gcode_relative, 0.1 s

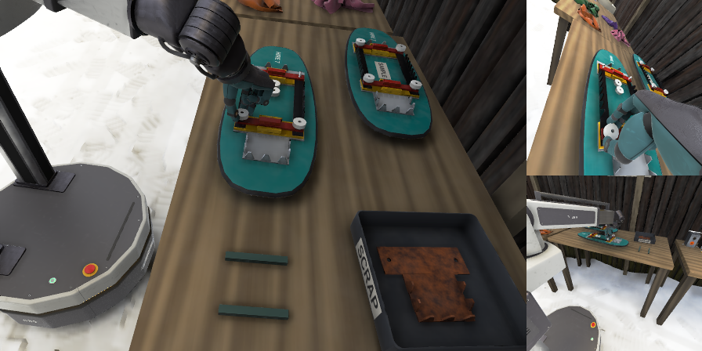R 650 -85 921, -1 -1 -100, 51 86 -1, 20, tips 14 29 121, 24 63 123, 7 65 123, -8 29 70, -16 30 60. Base. Camera 705 -640 1338, 1 68 -73, 99 10 10

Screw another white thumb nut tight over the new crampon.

G91 G1 X0.5 Y0.4 Z-0.4 A0.1 B0.0 C-12.4 S5.1
M100 (ring) 0.0 0.2 -1.2
M100 (little) -0.5 0.5 -1.5
